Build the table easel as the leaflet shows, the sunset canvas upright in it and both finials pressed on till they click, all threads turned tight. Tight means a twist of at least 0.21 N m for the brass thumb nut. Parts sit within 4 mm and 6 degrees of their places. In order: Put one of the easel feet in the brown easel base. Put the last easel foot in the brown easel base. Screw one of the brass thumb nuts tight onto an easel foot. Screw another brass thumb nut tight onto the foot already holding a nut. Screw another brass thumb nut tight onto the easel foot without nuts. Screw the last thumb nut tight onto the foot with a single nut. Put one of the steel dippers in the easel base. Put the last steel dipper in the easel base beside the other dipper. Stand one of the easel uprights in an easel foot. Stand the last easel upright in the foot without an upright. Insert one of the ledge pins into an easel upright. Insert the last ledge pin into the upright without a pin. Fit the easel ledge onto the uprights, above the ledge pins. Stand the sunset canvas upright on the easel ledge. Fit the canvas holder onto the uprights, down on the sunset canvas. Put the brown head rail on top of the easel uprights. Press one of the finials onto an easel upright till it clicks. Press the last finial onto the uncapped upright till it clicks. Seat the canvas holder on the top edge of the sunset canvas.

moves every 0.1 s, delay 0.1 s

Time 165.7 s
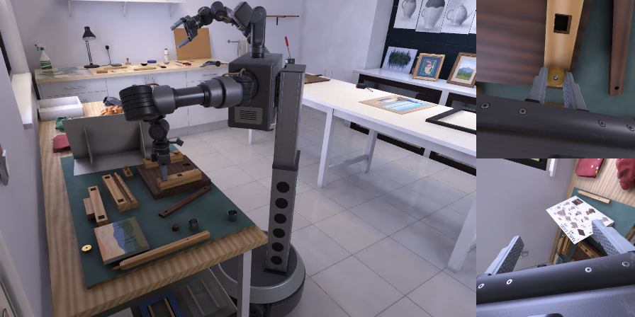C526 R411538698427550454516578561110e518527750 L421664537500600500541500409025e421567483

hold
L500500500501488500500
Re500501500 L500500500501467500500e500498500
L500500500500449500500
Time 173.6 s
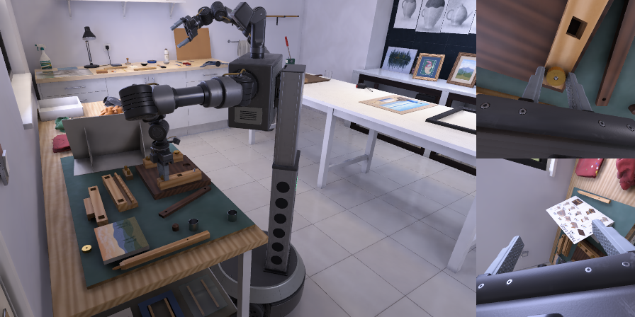C526 R411538698427550454516578561110e519527750 L421664537500600500577500436035e421567483

L500500500501440500500e501499499
L500500500501440500500
L500500500500440500500
L501500500500440499500
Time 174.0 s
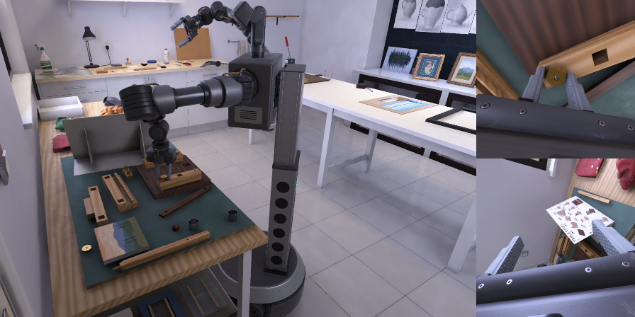C526 R412538698427550454516578561110e519527750 L421664537500600500600500509035e421567483

Re500500499 L500500501500440500500e499499501
L500500500500440500500
L500500500500440500500
Re500501500 L500499500500439500500e500499500
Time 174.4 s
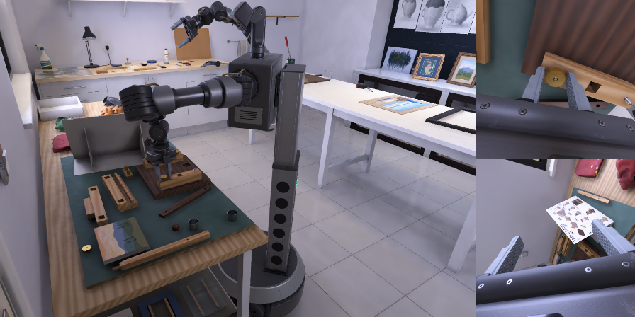C526 R411538698427550454516578561110e519527750 L421664537500600500571500570035e421567483

L500500500500440500500
L500500500500440500500
L501500500501440499500e501500499
L500500500501439500500
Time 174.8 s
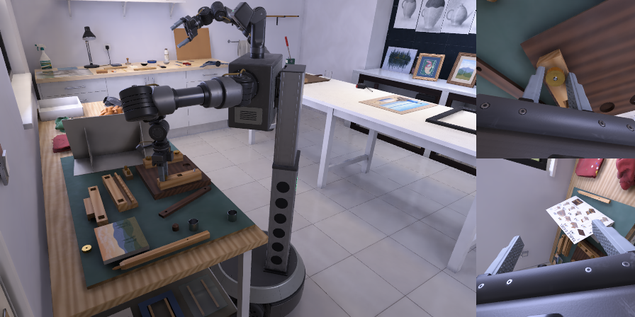C526 R411538698427550454516578561110e519527750 L421664537500600500491500600035e421568483

L500500500500440500500
L500500500500440499500
Re500500499 L500500500500440499500e499499501
L500500500500439500500
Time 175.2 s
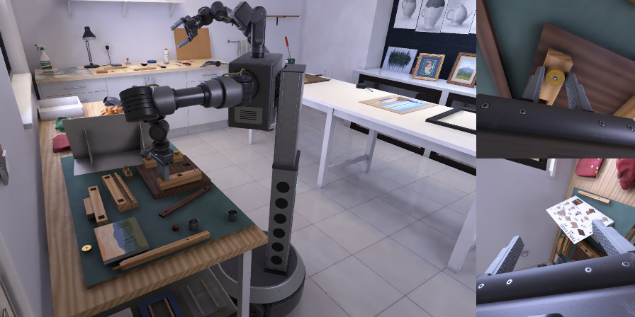C526 R412538698427550454516578561110e519527750 L421664537500600500429500571035e421568483

L500500500500440500500
Re500500500 L500499500500440500500e500499500
L501500499500440499500
L500500500500440499500
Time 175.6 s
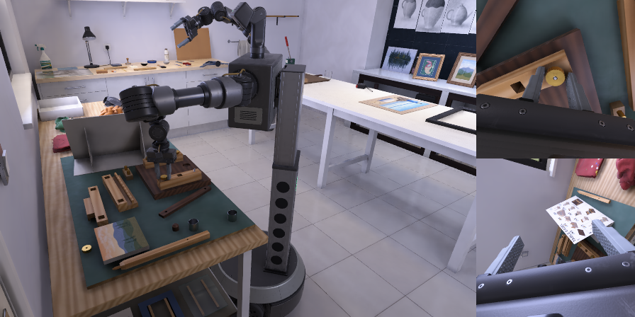C526 R412538698427550454516578561110e519527750 L421664537500600500401500490035e421568483

L500500500501440500500e500500500
L500500500500440500500
L500500500500439500500
L500500500500443499482
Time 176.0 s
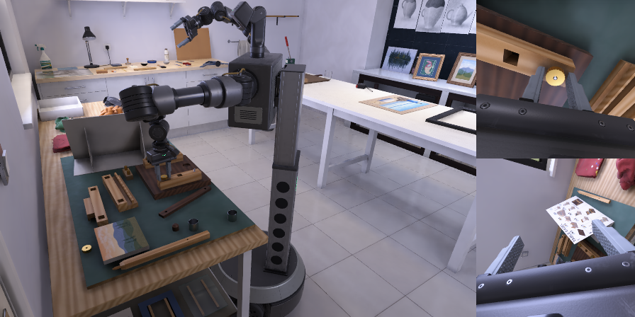C526 R411538698427550454516578561110e519526750 L421664537500600500430500429035e421568483

L500500500500462500500
L500500500500482500500
hold
L501500500500503500500
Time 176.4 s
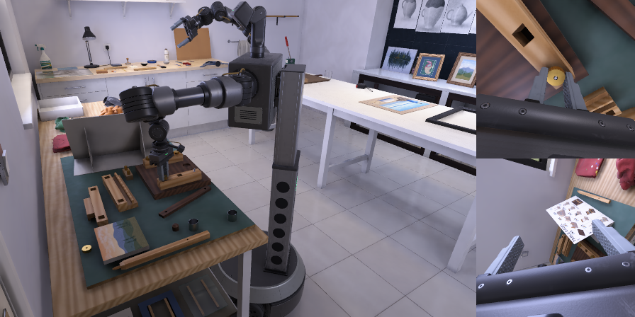C526 R411538698427550454516578561110e519527750 L421664537500600500467500406025e421568483

L501500500500522500500e500498500
L501500500500543500500
L501500500500557500500e500497499
Re498501502 L500500500500561500500
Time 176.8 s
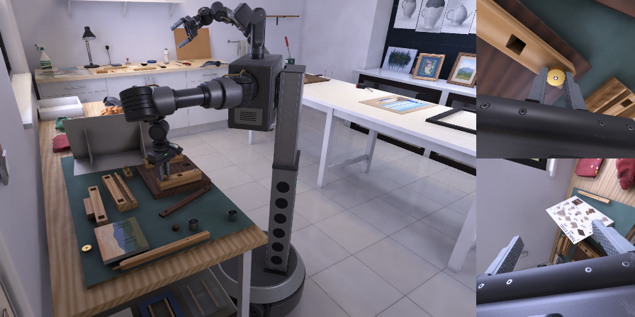C526 R411538698427550454516578561110e519527750 L421664537500600500430500429025e421568483

L500500500500561500500
L500500500500560500500
L500500500500560501500e500499500
L500500499500560501500
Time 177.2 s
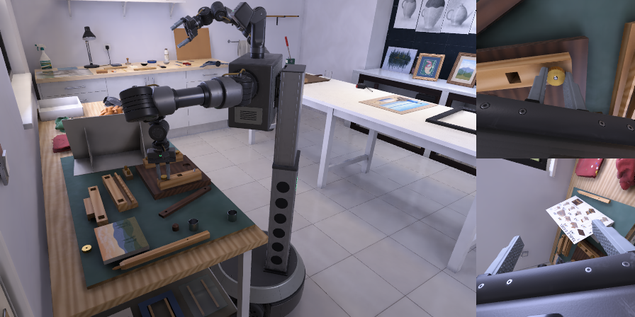C526 R412538699427550454516578561110e518528750 L421664538500600500400500491025e421568483

L500500499500560501500
L500500499500560501500e500498500
L499500500500560501500
L499500500500561501500
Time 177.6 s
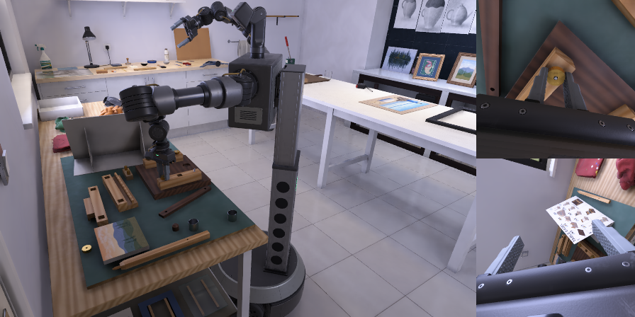C526 R412538699427550454516578561110e518528750 L421664537500600500423500564025e421568483

L499500500500560501500
L499499500500560501500
L499499500500560501500e500498500
L499499500501561501500
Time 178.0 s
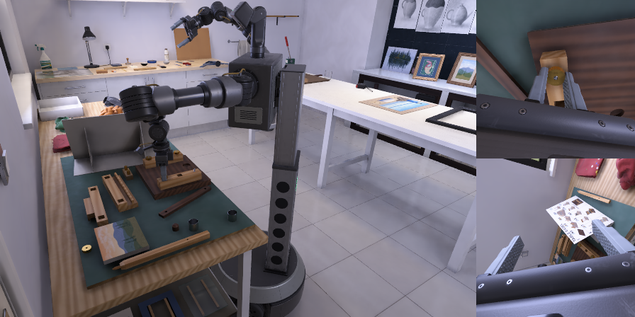C526 R411538698427550454516578561110e518528750 L421664537501600500501500600025e421568483

L499499500501561501500
L499499500501560501500e501499499
L499499501501560501500
L499499501501560501500
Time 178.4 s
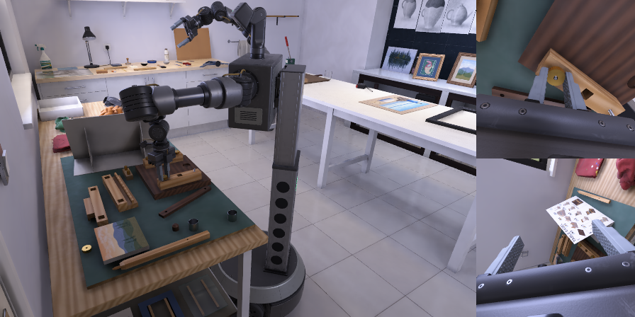C526 R412538698427550454516578561110e518528750 L421664537500600500564500576025e421568483

L499499501501560501500e501499499
L499499501501560501500
L499499501500560501500
L500499501500560501500
